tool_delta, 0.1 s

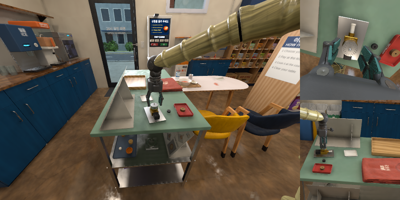R 28 338 539, 0 100 0, 99 0 15, 63. Camera 441, 0 51 86, 100 0 0

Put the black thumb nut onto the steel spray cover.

R501508476500500491491
